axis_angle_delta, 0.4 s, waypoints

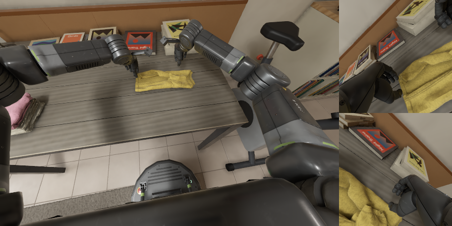R 711 -164 811, 0 0 -100, 100 0 0, 26, tips 15 26 124, 21 68 125, 4 68 125, -13 68 121, -28 69 109. L 660 75 805, 0 0 -100, -100 0 0, 26, tips 15 -26 124, 21 -67 125, 4 -68 126, -13 -68 122, -28 -70 109. Base. Head -9 52. Camera 163 -26 1243, 46 -8 -88, -15 -99 2

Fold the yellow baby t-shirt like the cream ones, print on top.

right position: -0.7 0.1 0.1; gripper: 2.6; thumb: 0.0 -0.1 0.0; index: 0.0 0.1 0.0; middle: 0.0 0.0 0.0; ring: 0.0 0.0 0.0; little: 0.0 0.0 0.0
left position: -0.7 0.1 0.1; rotation: 0.05 -0.19 0.98 0.2; gripper: 2.7; thumb: 0.0 0.0 0.0; index: 0.0 0.0 0.0; middle: 0.0 0.0 0.0; ring: 0.0 0.0 0.0; little: 0.0 0.1 0.0
base: 0.4 0.0 -0.1
